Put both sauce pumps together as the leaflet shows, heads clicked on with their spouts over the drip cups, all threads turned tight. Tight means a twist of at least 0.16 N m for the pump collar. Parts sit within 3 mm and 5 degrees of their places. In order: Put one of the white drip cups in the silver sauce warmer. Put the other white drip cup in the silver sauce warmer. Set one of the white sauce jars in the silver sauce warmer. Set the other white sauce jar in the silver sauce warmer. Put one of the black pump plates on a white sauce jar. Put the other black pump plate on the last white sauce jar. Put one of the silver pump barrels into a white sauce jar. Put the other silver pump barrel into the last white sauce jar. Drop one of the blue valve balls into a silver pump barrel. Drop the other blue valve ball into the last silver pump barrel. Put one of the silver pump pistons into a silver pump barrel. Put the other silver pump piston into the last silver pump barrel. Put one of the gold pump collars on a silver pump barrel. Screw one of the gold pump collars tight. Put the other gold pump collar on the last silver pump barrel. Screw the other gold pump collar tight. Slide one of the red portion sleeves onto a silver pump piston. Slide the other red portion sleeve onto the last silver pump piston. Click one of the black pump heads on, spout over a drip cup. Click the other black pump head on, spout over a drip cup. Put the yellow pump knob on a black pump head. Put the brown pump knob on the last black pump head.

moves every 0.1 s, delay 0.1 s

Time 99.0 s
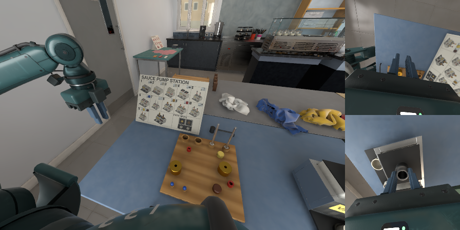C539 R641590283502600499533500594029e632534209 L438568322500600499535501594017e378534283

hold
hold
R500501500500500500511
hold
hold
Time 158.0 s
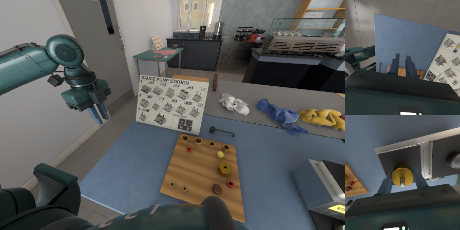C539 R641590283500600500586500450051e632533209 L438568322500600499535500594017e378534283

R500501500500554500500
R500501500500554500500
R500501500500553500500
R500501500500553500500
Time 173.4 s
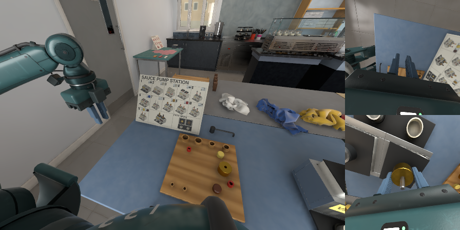C539 R641591283500600499403500476052e632533209 L438568322500600499535501594017e378534283

hold
R500500500500500500510
R500500500500500500509
hold
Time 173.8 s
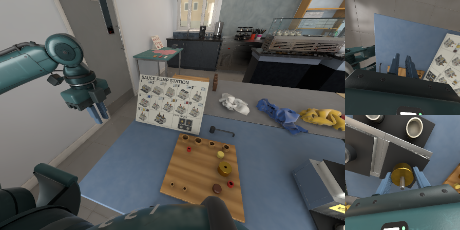C539 R641591282500600499403499476061e632533209 L438568322500600499535500594017e378534283

hold
R500500500500488500500
R500500500500468500500e500498501
R500500500500453500500
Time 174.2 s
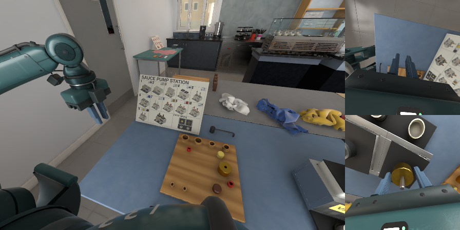C539 R641591283500600499407499464061e632533209 L438568322500600499535500594017e378534283

R500500501500448500500
R500500500500448500500
R500500500500448500500
R500500500500448500500e499497499
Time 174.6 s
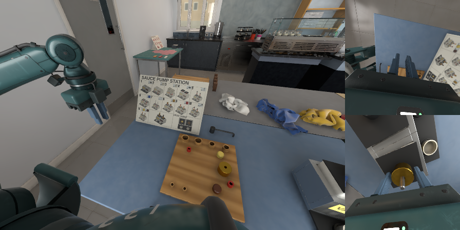C539 R641592283500600499466499406061e632534209 L438568322500600499535501594017e378534283

R500501500500448500500
R500499501501448500500
R500500500500448500500
R500500499500448500500
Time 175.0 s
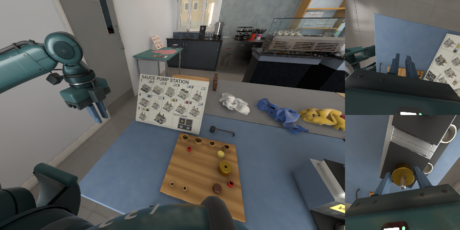C539 R641591283500600500533500406061e632532209 L438567322500600499535501594017e378534283

R500500500500448500500
R500500500500449500500e500498500
R500500500500449500500
R500500500500448500500
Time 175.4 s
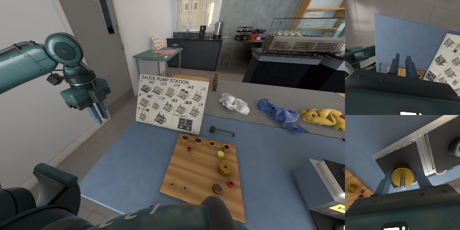C539 R641591283500600500589500455061e632533209 L438568322501600499535500594017e378534283

R500501500500448500500
R500500500500448500500
R500500500500448500500
R500500500500448500500e500499501
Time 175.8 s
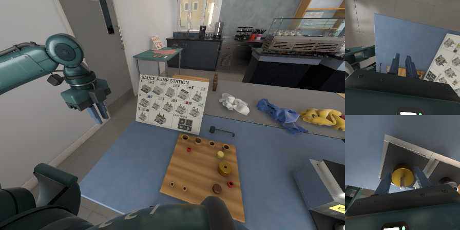C539 R641592283500600500595500530061e632534209 L438568322500600499535501594017e378534283

R500500500500448500500
R500499500500448500500
R500500500500448500500
R500500500500448501500e500499502
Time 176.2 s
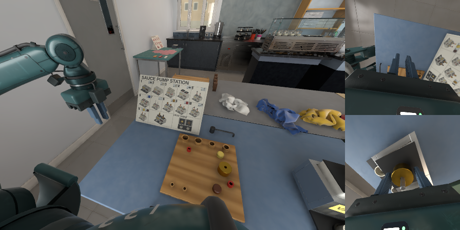C539 R641592283500600500548500588061e632534209 L438568322500600499535500594017e378534283

R500501500500448500500
R500500500500448500500
R500500500500447500500
R500500500500448500500e500498502
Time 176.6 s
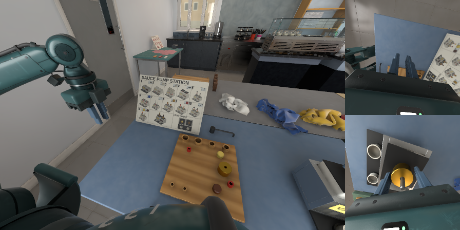C539 R641592283500600500464500593061e633534209 L438568322500600499535500594017e378534283

R500500500500448500500
R500500500500460500500
R500500500500480500500
hold
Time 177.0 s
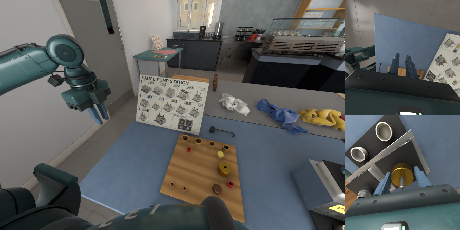C539 R641592283500600500420500561061e633534209 L438568322500600499535500594017e378534283

hold
R500500500500500500495
hold
R500500500500500500495
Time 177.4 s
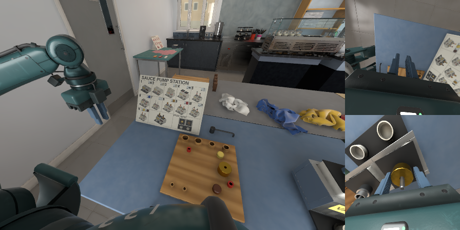C539 R641592283500600500419500559056e633534209 L438568322500600499535501594017e378534283

R500500500500500500495
R500500500500500500495
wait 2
R500500500500500500495
R500500500500512500500
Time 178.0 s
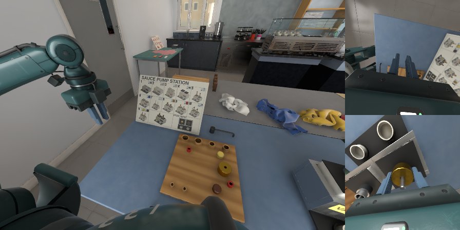C539 R641592283500600500419500559051e633534209 L438568322500600499535500594017e378534283

R500500500500532500500
R499500500500546500500
R499501500500551500500e499496500
R499501500500551500500
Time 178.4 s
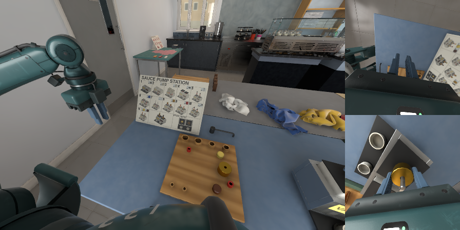C539 R641592283500600500458500591051e632534209 L438568322500600499535501594017e377534283

R499501500500551500500
R500501500500551500500
R500501500500551500500
R500501500500551500500
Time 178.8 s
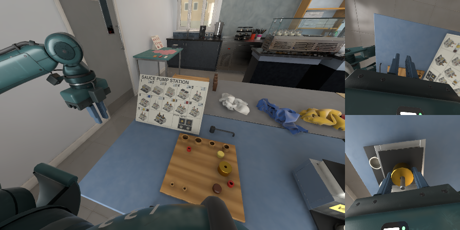C539 R641591283500600500531500595051e632533209 L438567322500600499535500594017e378534283

R499501500500552500500
R499501500500552500500
R500501500500551500500e500498501
R500501500500551500500
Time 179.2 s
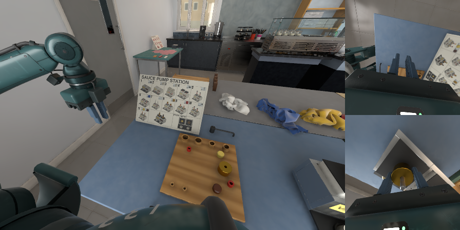C539 R641592283500600500592500538051e632533209 L438567322500600499535500594017e378534283

R500501500500552500500
R500501501500551500500
R500501501500551500500e500498500
R500501500500552500500
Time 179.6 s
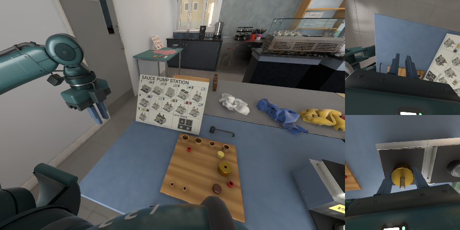C539 R641592283500600500596500473051e633534209 L438568322501600499535500594017e378534283

R500501500500552500500
R500501500500552500500
R500501500500552500500
R500501500500551500500e499496499
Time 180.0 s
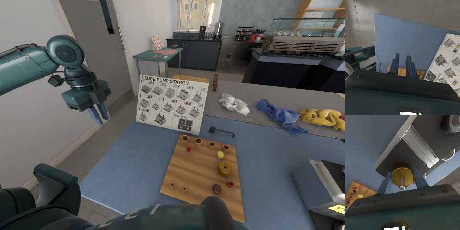C539 R641593283500600499550500414051e633534209 L438568322500600499535501594017e378534283

R500501500500552500500
R500501500500552500500
R500501500500551500500
R500501500500551500500
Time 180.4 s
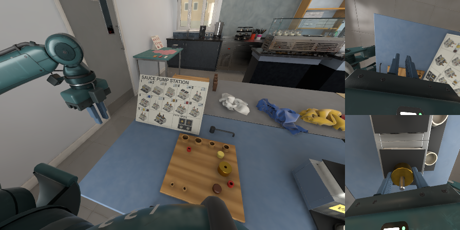C539 R641592283500600500477500403051e632533209 L438568322500600499535501594017e378534283

R500501500500552500500
R500500500500542500500
R500500500500522500500
hold
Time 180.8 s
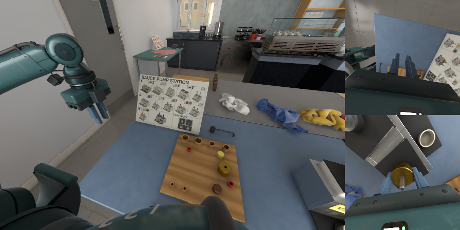C539 R641592283500600500424500435051e632533209 L438568322500600499535501594017e378534283

hold
R499500500500501500510
hold
hold
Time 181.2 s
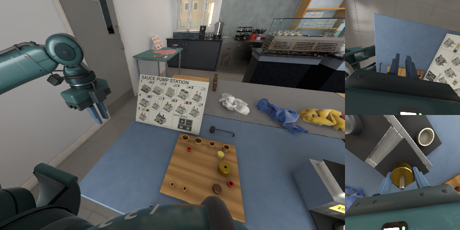C539 R641592283500600499423499436058e632533209 L438568322500600499535501594017e378534283

hold
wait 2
R500489500
R500476500
R500461500e499490501
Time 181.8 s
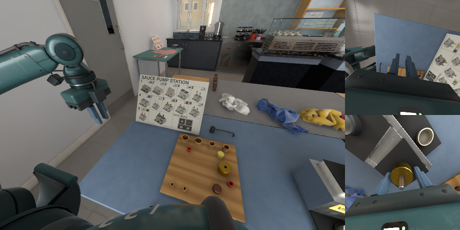C539 R641591283500600499422500437061e632533209 L438568322500600499535501594017e378534283

R497453500500498500500e498485502
R485461503500492500500
R472475507499486500500
R465484510499482500500
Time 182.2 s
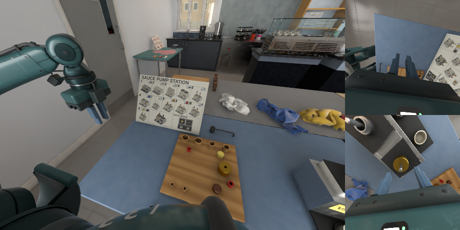C539 R636573284500600500428500431061e632527211 L438568322500600499535501594017e378534283

R463490510500481500508
R463498509500481500500
R464506509500481501500
R465515509500481501500
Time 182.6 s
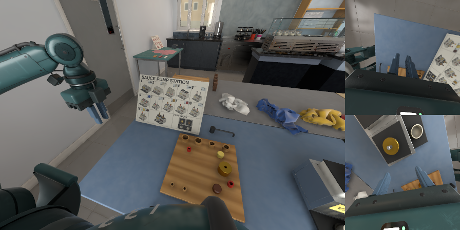C539 R623569288501600499447500415069e631525215 L438568322500600499535500594017e378534283

R464521510500481500500
R465523510500481500500e497495518
R465523509500481501500
R465523509500482501500
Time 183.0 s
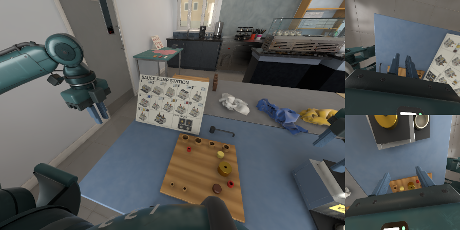C539 R607577292500600499473499404069e630523221 L438568322500600499535501594017e378534283

R464524509501482500500
R464524510501481500500
R464523509500481501500
R464523509500481501500
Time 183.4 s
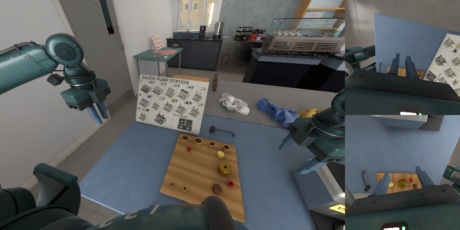C539 R592587296501600500500500400069e628523232 L438568322500600499535500594017e378534283

R464523509500481501500e489500530
R464524510501481500500e486502533
R465523510501481500500e485503532
R464523509500481501500
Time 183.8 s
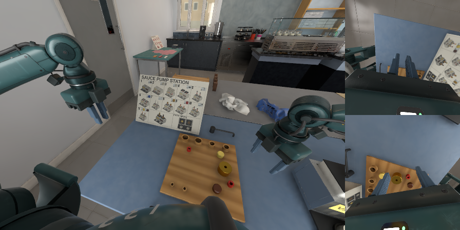C539 R575598300500600500532500405069e622524249 L438568322500600499535501594017e378534283

R465523509500482501500
R466522509500482500500
R469520508501483500500
R477515506501488501500
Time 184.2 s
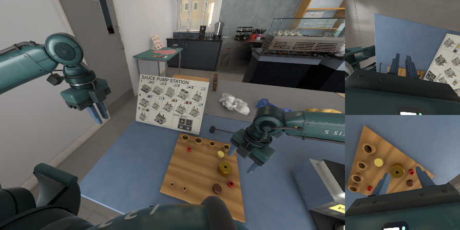C539 R562607304500600499554499416069e616527259 L438567322500600499535501594017e378534283

R485510504500492501500
R493505502500496500500
hold
hold
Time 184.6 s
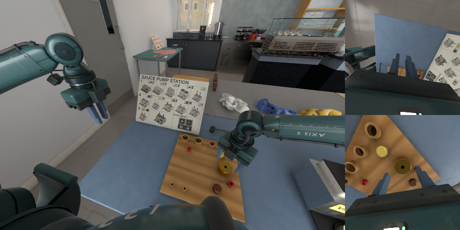C539 R555612306500600499565500424069e611530265 L438567322500600499535500594017e378534283

hold
R501509500
R502518501
R502525500
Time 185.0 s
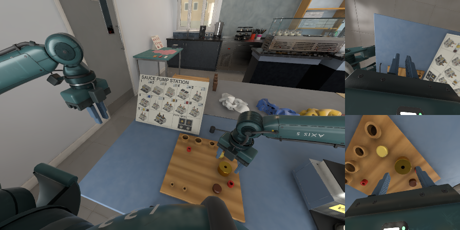C539 R555614306500600500565500424069e611532266 L438567322500600499535500594017e378534283

R502525500
R501520500501501500500
R500514500
R500508500e497501503
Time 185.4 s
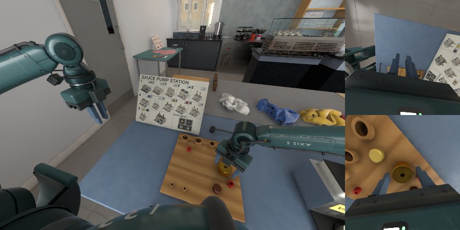C539 R555623306500600500565500424069e610536267 L438567322500600499535501594017e378534283

hold
hold
R500500500500500500460
R500500500500500500460
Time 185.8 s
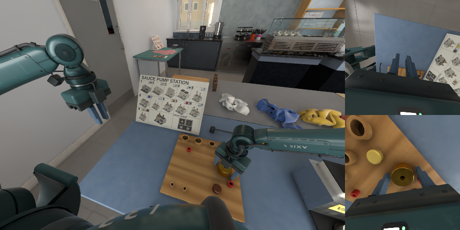C539 R556625306500600500564500423069e610536267 L438568322501600499535500594017e378534283

R500499500500500500460
R500500500500500500460
R500500500500500500490
R500500500500500500490
